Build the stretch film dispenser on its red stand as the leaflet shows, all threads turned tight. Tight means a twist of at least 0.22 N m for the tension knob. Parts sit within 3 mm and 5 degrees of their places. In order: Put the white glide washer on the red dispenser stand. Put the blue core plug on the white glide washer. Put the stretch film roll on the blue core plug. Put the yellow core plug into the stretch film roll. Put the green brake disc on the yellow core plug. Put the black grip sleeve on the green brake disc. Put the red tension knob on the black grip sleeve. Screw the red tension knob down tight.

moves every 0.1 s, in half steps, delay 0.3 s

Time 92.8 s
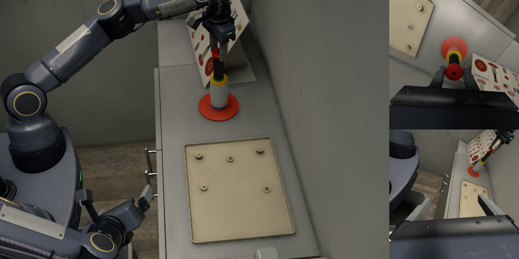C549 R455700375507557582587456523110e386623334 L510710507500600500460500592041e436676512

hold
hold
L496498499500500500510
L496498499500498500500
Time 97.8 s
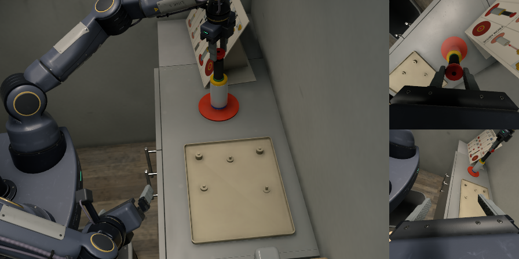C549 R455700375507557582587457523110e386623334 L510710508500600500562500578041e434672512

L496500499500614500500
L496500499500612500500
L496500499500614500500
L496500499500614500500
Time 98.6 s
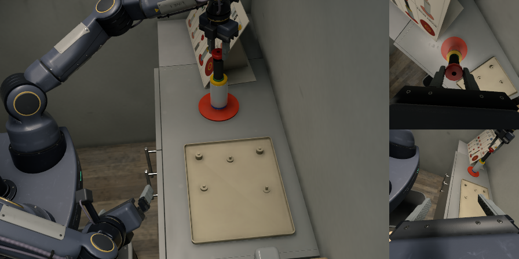C549 R455700375507557582587456523110e386623334 L510710508500600500568500427041e435673512

L496500499500610500500
L496500499500584500500
L496500499500556500500
L496500499500542500500
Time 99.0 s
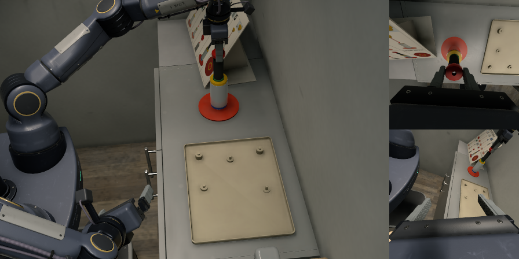C549 R455700375507557582587456523110e386623334 L510710507500600500494500400041e435674512

L496500501500538500500
L496500501500538500500
L496500501500544500500
L496500501500568500500
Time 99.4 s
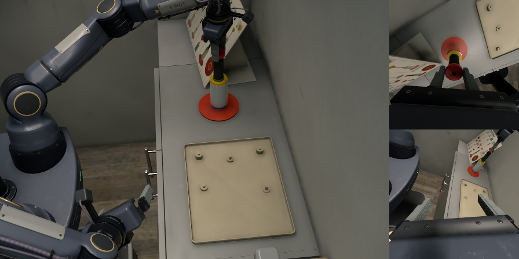C549 R455700375507557582587456523110e386623334 L510710507500600500457500410041e435675512

L496500501500596500500
L496500501502610501500
L496500501502612501500
L496500501500614500500
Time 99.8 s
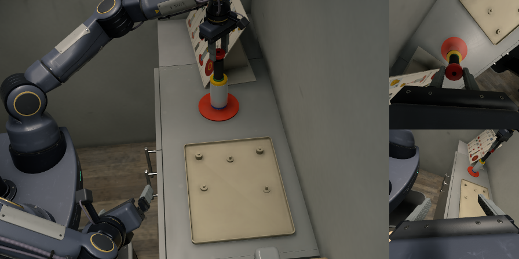C549 R455700375507557582587456523110e386623334 L510710507500600500421500438041e435675512

L496500501500612500500
L496500501500612500500
L496500501502612501500
L496500501502616501500
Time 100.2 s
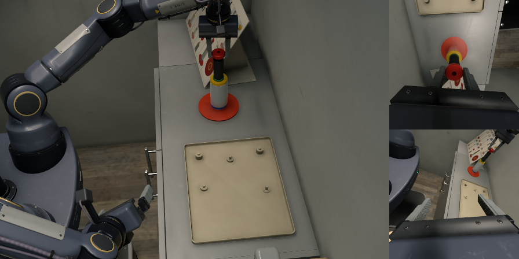C549 R455700375507557582587456523110e386623334 L510710507500600500401500515041e435675512

L496500501500614500500
L496500499500614500500e504510501
L496500499500594500500
L496500499500552500500
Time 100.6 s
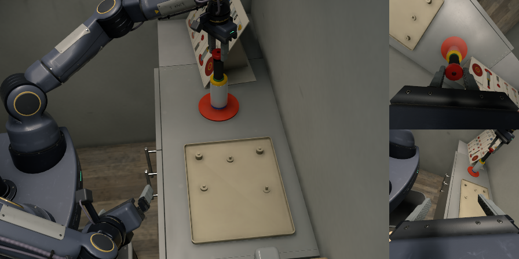C549 R455700375507557582587456523110e386623334 L510710507500600500444500583041e435675512

hold
hold
hold
L496500499500498500510
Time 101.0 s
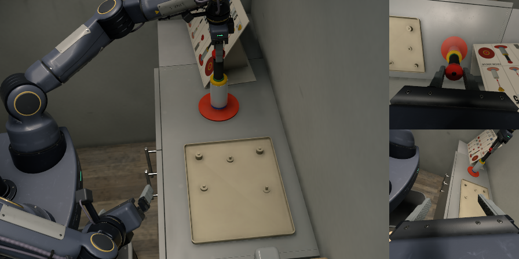C549 R455700375507557582587456523110e386623334 L510710507501600500494500600041e435677513

hold
L496500499500496500500
L498500499500488500500
L498498499500452500500
L498498499500414500500
L498498499500394500500
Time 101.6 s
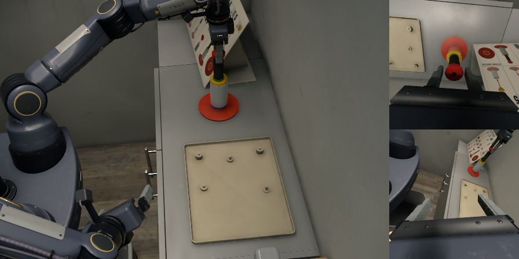C549 R455700375507557582587456523110e386623334 L510710507500600500493500600051e435677513

L498498499500390500500
L499498498500392500500
L499498498500392500500
L498498499500390500500
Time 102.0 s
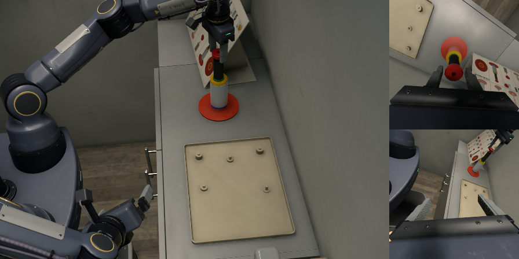C549 R455700375507557582587456523110e386623334 L510710507500600500444500583051e435676513

L498498499501388498500
L498498499501392498500
L498498499498392499500
L498498499498392499500
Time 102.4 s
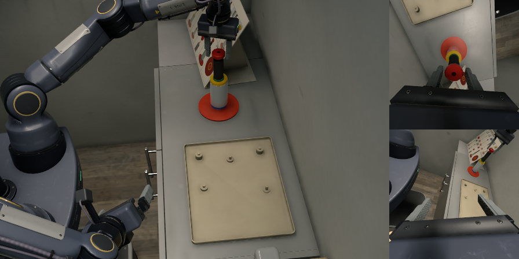C549 R455700375507557582587456523110e386623334 L510710507500600500402500517051e435675512

L498498499500394500500
L498498499500390500500
L498498499500390500500
L498500499500392500500
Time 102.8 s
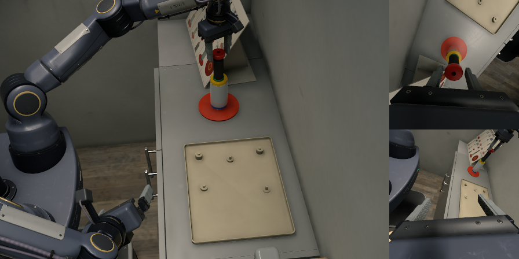C549 R455700375507557582587456523110e386623334 L510710507500600500418500442051e435674512

L498498499501392498500
L498498499501392498500
L498498501500390500500
L498498499500390500500
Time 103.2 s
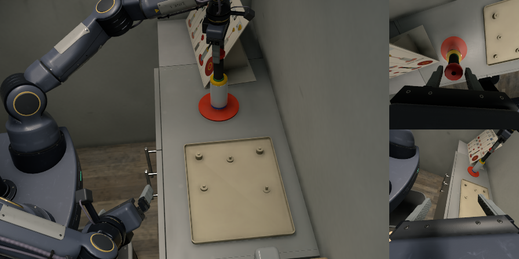C549 R455700375507557582587456523110e386623334 L510710507500600500485500401051e435673512

L498498499500392500500
L498498501500392500500
L498498501500388500500
L496498499500390500500
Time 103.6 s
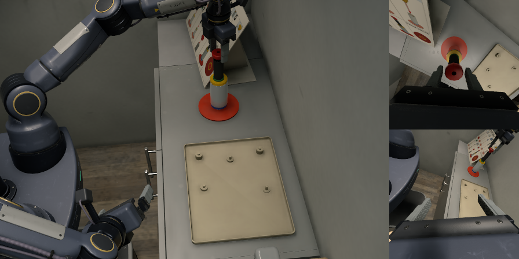C549 R455700375507557582587456523110e386623334 L510710507500600500560500420051e435672511

L496500499500392500500
L498500499500390500500
L498498501501390498500
L498498501501390498500e499502502
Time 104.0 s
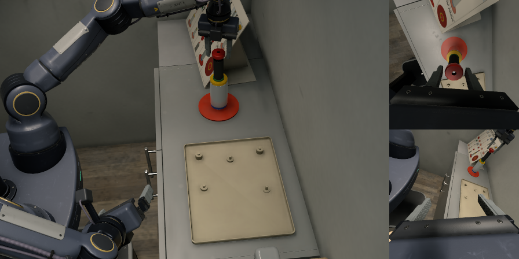C549 R455700375507557582587456523110e386623334 L510710507500600500599500486051e434671511

L496498499498398499500
L496500499498436499500
L498498499500474500500
hold
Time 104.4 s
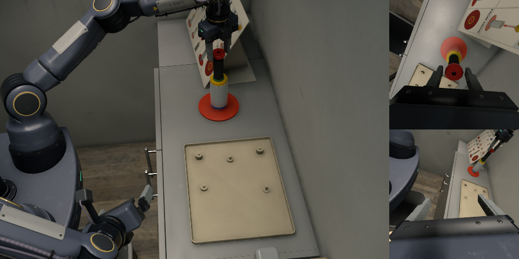C549 R455700375507557582587456523110e386623334 L510710508500600501579499562051e434670511

hold
L496498499500500500476
hold
hold
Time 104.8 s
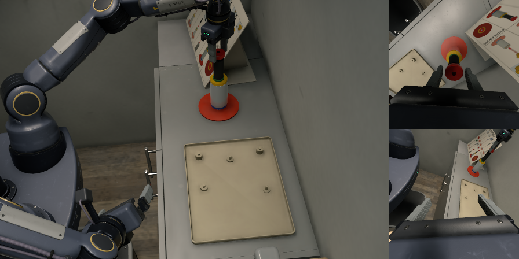C549 R455700375507557582587456523110e386623334 L510710507500600500558500582051e434670511

hold
hold
hold
L498498499500508500500
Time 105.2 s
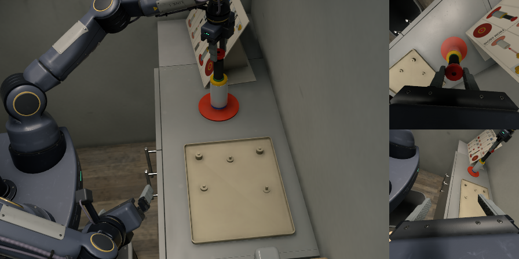C549 R455700375507557582587456523110e386623334 L510710508500600500558500582040e434670511

L498498499500546500500
L498498499500586500500
L498498499500606500500
L498498499500610500500
L498498499500610500500
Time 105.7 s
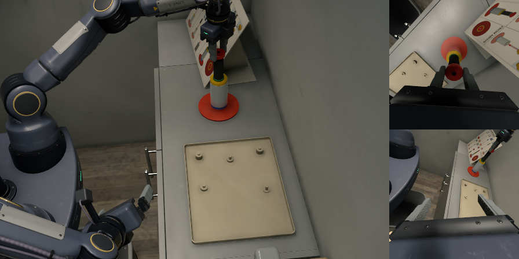C549 R455700375507557582587456523110e386623334 L510710508500600500568500573040e434670511

L498498499500610500500
L496498499500610500500
L496498499500612500500
L496498499500610500500
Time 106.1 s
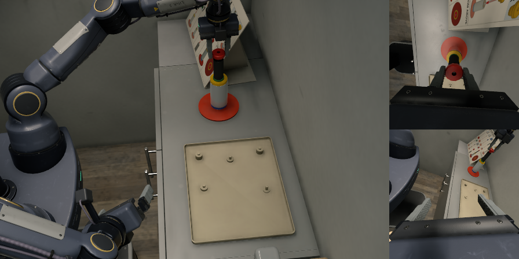C549 R455700375507557582587456523110e386623334 L510710508500600500600500503040e434671511

L496498499500612500500
L496498499500612500500
L496498499500608500500
L496498499500582500500
